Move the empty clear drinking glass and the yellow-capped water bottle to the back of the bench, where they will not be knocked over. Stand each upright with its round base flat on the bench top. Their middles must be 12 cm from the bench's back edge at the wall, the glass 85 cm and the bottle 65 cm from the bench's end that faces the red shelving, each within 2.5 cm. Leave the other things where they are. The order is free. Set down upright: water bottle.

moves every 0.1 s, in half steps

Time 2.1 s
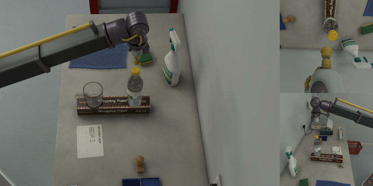C555 R505778476500600500465500594040e482737471

R498534526500478500500
R499530517500486500500
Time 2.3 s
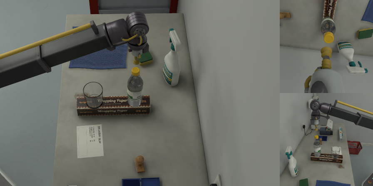C555 R505782478500600500457500590040e482741474

R498520507
R501510502
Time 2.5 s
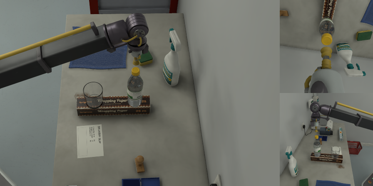C555 R505784479500600500454500589040e481743474

R500502500
hold
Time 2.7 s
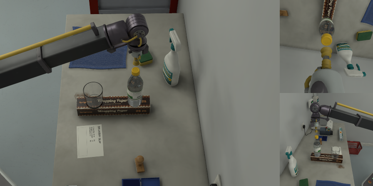C555 R505784479500600500454500589040e481743475

hold
R500512500500500500460
R500528500
